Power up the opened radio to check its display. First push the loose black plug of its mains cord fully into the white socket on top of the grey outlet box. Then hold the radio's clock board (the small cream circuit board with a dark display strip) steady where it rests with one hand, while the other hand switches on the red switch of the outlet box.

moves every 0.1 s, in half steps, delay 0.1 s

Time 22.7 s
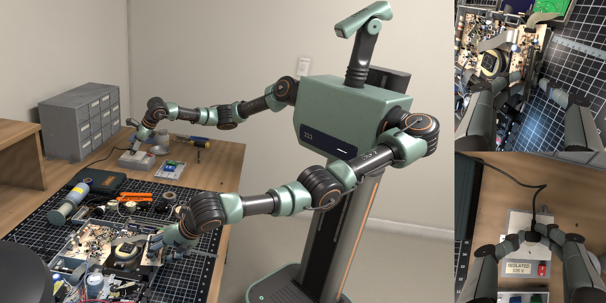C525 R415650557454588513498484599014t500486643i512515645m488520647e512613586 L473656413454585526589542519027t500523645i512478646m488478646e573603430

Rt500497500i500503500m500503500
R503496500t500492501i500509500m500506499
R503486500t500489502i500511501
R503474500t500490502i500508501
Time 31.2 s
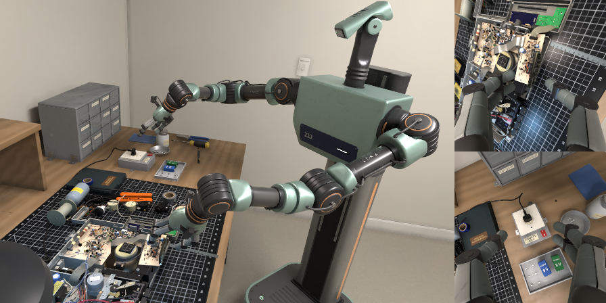C525 R432625555445581520546510588074t500453645i512545646m488545646e514590605 L477641411454585526589542519050t500534645i512467647m488466647e574606431

L517460492500500500500
R504498502 L511472495
L509484497
hold
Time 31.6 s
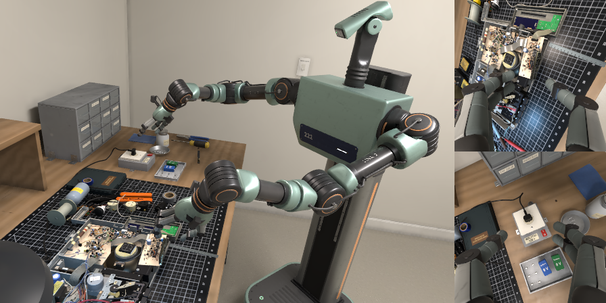C525 R432625555445581520546510588074t500453645i512545646m488545646e514591604 L480633409454585526589542519050t500534645i512467647m488466647e575606430

hold
hold
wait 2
R506496503 L501498499
hold
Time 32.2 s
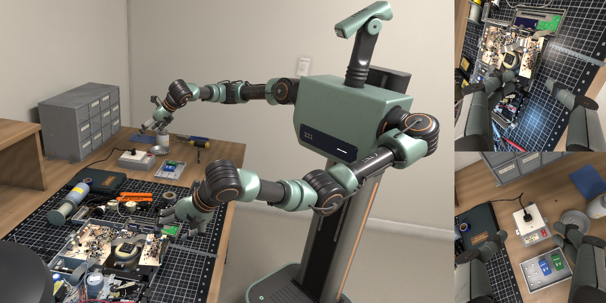C525 R432625554445581520546510588074t500453645i512545646m488545646e514590605 L480633409454585526589542519050t500534645i512467647m488466647e575606430

hold
L503498500
hold
hold
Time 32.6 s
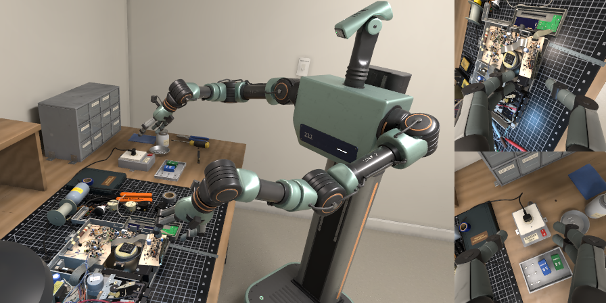C525 R432625555445581520546510588074t500453645i512545646m488545646e514589605 L480633409454585526589542519050t500534645i512467647m488466647e575606430

hold
hold
hold
hold
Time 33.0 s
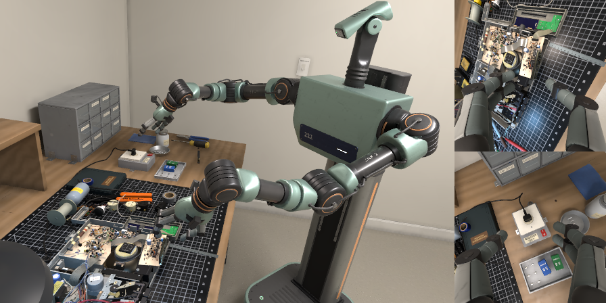C525 R432625555445581520546510588074t500453645i512545646m488545646e514589605 L480633409454585526589542519050t500534645i512467647m488466647e575606430

hold
hold
hold
hold
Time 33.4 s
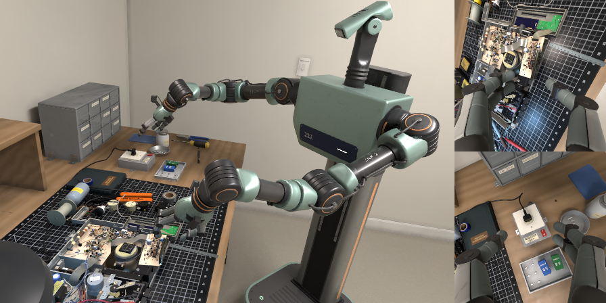C525 R432625555445581520546510588074t500453645i512545646m488545646e514589605 L480633409454585526589542519050t500534645i512467647m488466647e575606430

done
